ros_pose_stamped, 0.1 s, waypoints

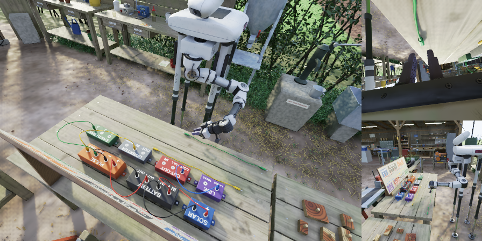R 505 167 60, -1 -75 -67, 100 -1 -1, 22. Base. Camera 1208 311 854, -67 -24 -71, -42 90 9
pose: {position: {x: 0.5054, y: 0.1668, z: 0.0602}, orientation: {x: 0.648, y: 0.643, z: -0.292, w: 0.286}}
gripper: {position: 0.0216}
base: {forward: 0.0000, left: 0.0000, turn_left: 0.000}

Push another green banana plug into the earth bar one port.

pose: {position: {x: 0.5048, y: 0.1444, z: 0.0402}, orientation: {x: 0.651, y: 0.641, z: -0.288, w: 0.287}}
base: {forward: 0.0002, left: 0.0001, turn_left: -0.001}
